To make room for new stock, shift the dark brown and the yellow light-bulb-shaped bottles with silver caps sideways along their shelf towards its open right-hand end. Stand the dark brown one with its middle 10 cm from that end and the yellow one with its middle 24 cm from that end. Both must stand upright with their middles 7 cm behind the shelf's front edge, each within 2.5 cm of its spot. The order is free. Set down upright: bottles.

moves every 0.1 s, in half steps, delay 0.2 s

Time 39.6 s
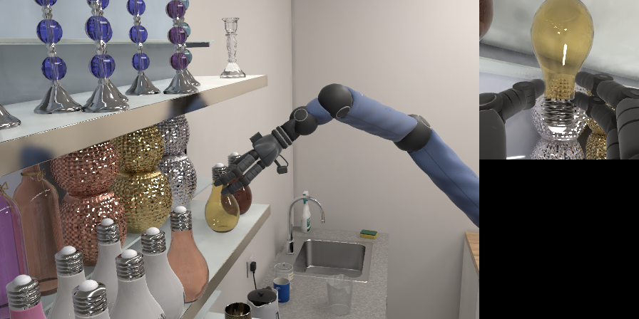C514 R487591563419558492511501401036t500470676i515530678m485528678e636575636

R503498497t500507498i500494499m500495499
Rt500501500i500499500m500499500
Rt500499500i500501500m500501500
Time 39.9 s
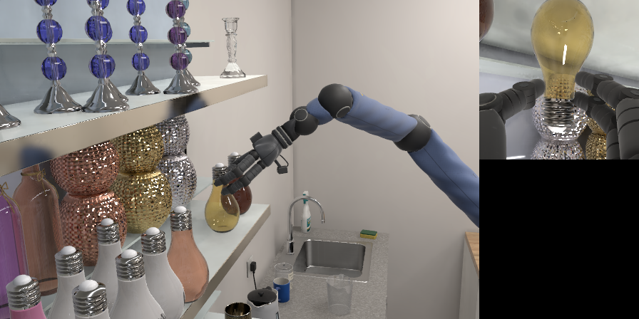C514 R487591563419558492511501401036t500470676i515530678m485528678e636575637

Rt500498500i500503500m500503500
Rt500497500i500504500m500504500
Rt500493500i500507500m500508500
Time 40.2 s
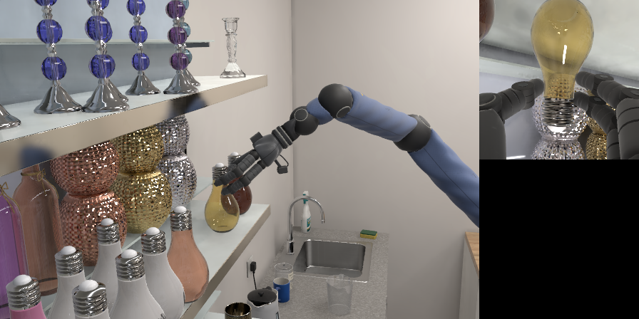C514 R487591563419558492511501401040t500468677i515532678m485530678e636575637

Rt500484500i500514500m500515500
Rt500485500i500513500m500514500
